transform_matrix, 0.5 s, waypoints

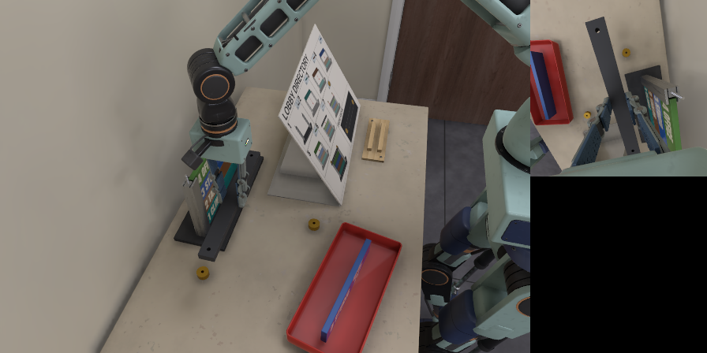R 576 142 178, 0 1 -100, 100 0 0, 31. Base. Camera 309 646 812, 24 -65 -72, -96 -29 -7
matrix: -0.003 1.000 0.003 0.576 1.000 0.003 0.009 0.142 0.009 0.003 -1.000 0.178; gripper: 0.031
base: 0.000 0.000 0.000

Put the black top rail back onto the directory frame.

matrix: -0.003 1.000 0.009 0.631 1.000 0.003 0.004 0.068 0.004 0.009 -1.000 0.249; gripper: 0.000
